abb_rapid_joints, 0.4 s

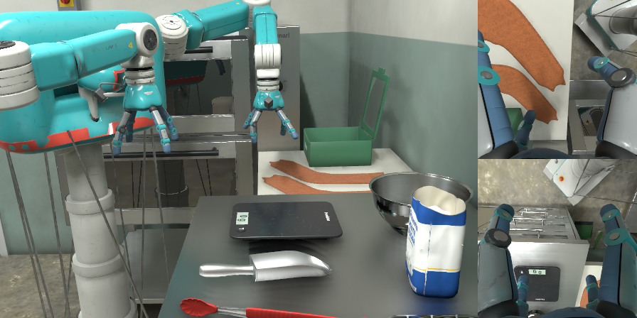R joints 82 18 -67 112 85 -98 18, 290 15 220, 0 0 -100, 0 100 0, 126, tips 0 -73 123, 72 0 123, 0 72 123, -72 0 123. L joints 53 102 -74 134 -95 64 -46, 285 412 155, 0 -1 -100, -5 -100 1, 97, tips 0 56 123, 96 0 108, 0 -54 123, -96 0 108. Torso joints 562. Base. Camera 1098 -490 460, -69 66 -29, 70 71 -4
T_ROB_R: MoveAbsJ [82.0,18.0,-67.2,112.2,84.9,-97.7,18.4], vmax, fine, tool0;
T_ROB_R: g_MoveTo 126.1;
T_ROB_R: Set_thumb [0.0,-72.6,123.2];
T_ROB_R: Set_index [72.4,0.0,123.3];
T_ROB_R: Set_middle [0.0,72.4,123.3];
T_ROB_R: Set_ring [-72.4,0.0,123.3];
T_ROB_L: MoveAbsJ [53.2,102.4,-73.7,134.5,-94.7,64.2,-46.2], vmax, fine, tool0;
T_ROB_L: g_MoveTo 97.0;
T_ROB_L: Set_thumb [0.0,56.2,123.2];
T_ROB_L: Set_index [96.4,0.0,108.4];
T_ROB_L: Set_middle [0.0,-54.2,123.2];
T_ROB_L: Set_ring [-96.1,0.0,108.1];
Set_torso [562.2];
Set_base [0.0,0.0,0.0];

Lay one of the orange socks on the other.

T_ROB_R: Set_thumb [0.0,-72.5,123.2];
T_ROB_R: Set_index [72.3,0.0,123.3];
T_ROB_R: Set_middle [0.0,72.3,123.3];
T_ROB_L: MoveAbsJ [51.2,101.8,-74.9,132.2,-96.3,62.0,-50.3], vmax, fine, tool0;
T_ROB_L: g_MoveTo 70.1;
T_ROB_L: Set_thumb [0.0,45.7,123.3];
T_ROB_L: Set_index [95.8,0.0,108.6];
T_ROB_L: Set_middle [0.0,-35.5,123.3];
T_ROB_L: Set_ring [-95.7,0.0,108.6];
Set_base [-0.1,0.0,0.0];
